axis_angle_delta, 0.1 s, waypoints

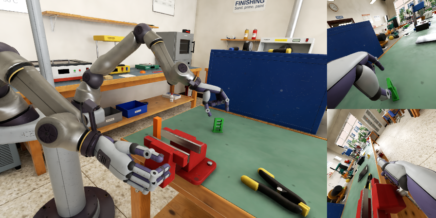R 743 159 119, 14 98 -17, 93 -18 -31, 0, tips 71 105 88, 27 99 125, 6 103 133, -16 97 127. L 597 592 102, 36 14 -92, -46 -84 -30, 35, tips 16 -12 137, 26 -90 139, 6 -36 99, -11 -31 88. Camera 1043 -63 376, -75 57 -35, 60 80 4

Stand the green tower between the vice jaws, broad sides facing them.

right position: -0.1 -0.1 -0.2; rotation: 0.11 0.78 0.61 0.4; thumb: 0.0 0.0 0.0; index: 0.0 -0.3 0.0; middle: 0.0 0.0 0.0; ring: 0.0 -0.1 0.0
left position: 0.3 0.2 -1.6; rotation: 0.25 -0.96 0.16 0.1; gripper: 3.0; thumb: 0.1 -0.2 0.0; index: 0.0 0.2 0.0; middle: 0.0 0.0 -0.1; ring: 0.0 0.0 -0.1
